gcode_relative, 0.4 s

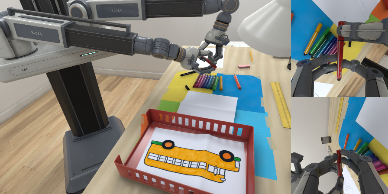R 472 581 123, 18 87 -47, -9 -46 -88, 4, tips 0 -11 145, 12 10 146, -12 10 146. L 408 599 110, -7 -36 -93, -18 -91 37, 6, tips 0 12 128, 12 -11 130, -12 -11 130. Camera 1088 67 496, -80 26 -55, 38 92 -12

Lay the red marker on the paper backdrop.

T1 G91 G1 X5.4 Y-1.7 Z-0.7 A0.0 B0.0 C0.0 S0.0
T1 M100 (thumb) 0.0 -6.3 5.1
T1 M100 (index) 0.0 3.3 2.7
T1 M100 (middle) 0.0 3.4 1.9
T2 G91 G1 X-4.0 Y0.5 Z-0.4 A0.0 B0.0 C0.0 S0.0
